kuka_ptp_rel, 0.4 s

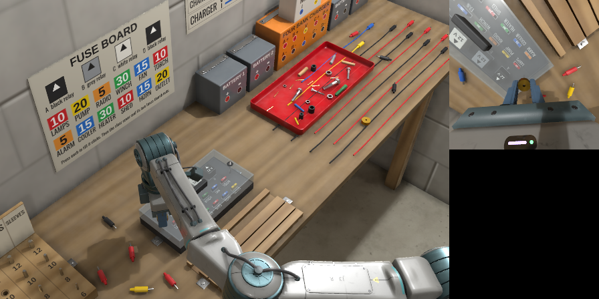R joints -45 82 -94 73 84 96 -75, 677 99 75, 0 0 -100, -71 71 0, 24. Torso joints 496. Base. Camera 123 705 1150, 37 -59 -72, -84 -54 1

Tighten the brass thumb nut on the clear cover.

PTP_REL {A1 -0.07, A2 0.74, A3 -1.06, A4 0.08, A5 0.79, A6 0.63, A7 47.57}
GRIP(0.2)
SET_base({forward 0.1, left 0.0, turn_left -0.05})
